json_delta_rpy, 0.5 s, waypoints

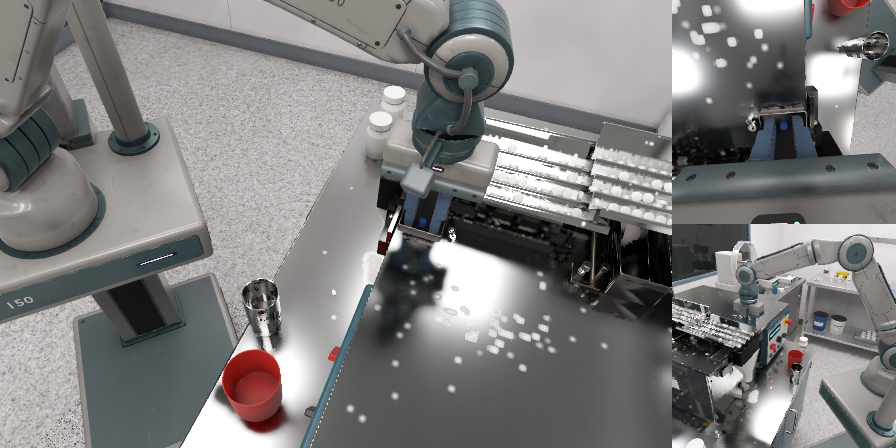R 388 460 1088, 0 0 -100, -71 -71 0, 20. Camera 679 205 1526, -57 27 -77, 41 91 2

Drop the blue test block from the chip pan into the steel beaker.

{"arm": {"position": {"x": 0.0, "y": 0.2, "z": -0.2}, "rotation": {"roll": 0.0, "pitch": 0.1, "yaw": 0.0}, "grip": 0.07}}
